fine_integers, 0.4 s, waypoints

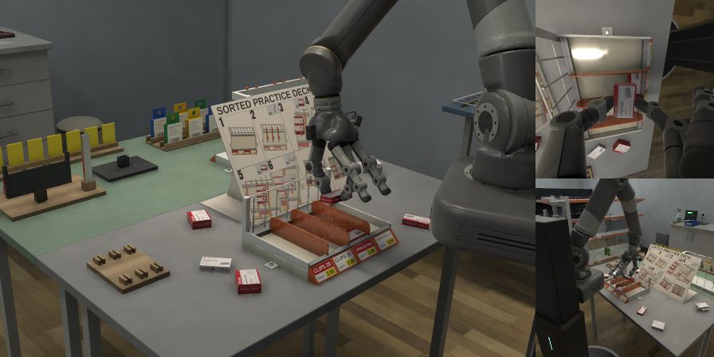R 405 -86 131, -20 10 -97, -88 41 22, 34, tips 0 -30 176, 30 114 166, 0 27 178, -30 113 166. Base. Camera 20 1178 680, 37 -85 -37, -91 -41 3
40460,-8602,13071,16166,-25397,-2931,3382,0,-3038,17556,3034,11367,16586,0,2675,17811,-3034,11284,16610,0,0,0

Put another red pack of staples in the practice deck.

39904,-8695,9934,16789,-24779,-2983,1897,0,-2825,17492,3034,11333,16610,0,2288,17686,-3034,11317,16578,0,0,0
